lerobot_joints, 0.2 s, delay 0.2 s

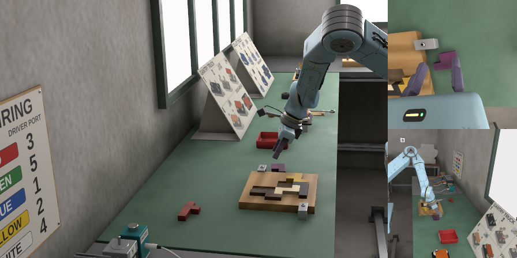R joints -44 54 -60 133 100 55 60, 514 5 68, 44 5 -90, 11 -99 0, 51. Torso joints 528. Base. Camera 344 1582 638, 25 -92 -30, -97 -25 -5
{"j1.pos": -44.1, "j2.pos": 54.3, "j3.pos": -59.7, "j4.pos": 133.0, "j5.pos": 99.9, "j6.pos": 55.2, "j7.pos": 59.8, "grip.pos": 71, "t1.pos": 527.9, "forward.pos": 0.0, "left.pos": 0.0, "turn_left.pos": 0.0}

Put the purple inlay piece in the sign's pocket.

{"j1.pos": -42.7, "j2.pos": 55.8, "j3.pos": -58.8, "j4.pos": 132.5, "j5.pos": 100.9, "j6.pos": 56.4, "j7.pos": 58.0, "grip.pos": 71, "t1.pos": 527.9, "forward.pos": 0.0, "left.pos": -0.2, "turn_left.pos": 0.0}
